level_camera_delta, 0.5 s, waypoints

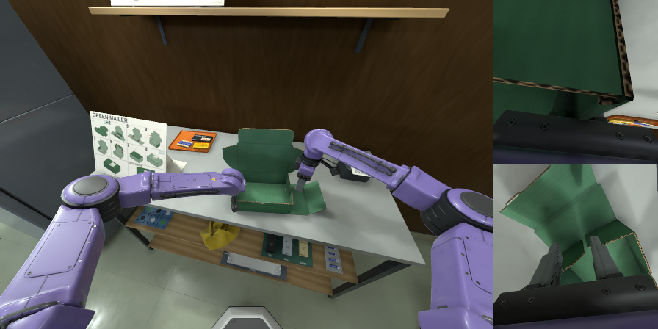R 221 522 430, -5 100 -2, -46 -4 -89, 44. L -50 593 469, 2 83 56, -100 -2 6, 14. Base. Head 0 44. Camera 621, 0 69 72, 100 0 0

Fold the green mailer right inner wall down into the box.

R529503498497545502489 L501506501502500501494 B500500500
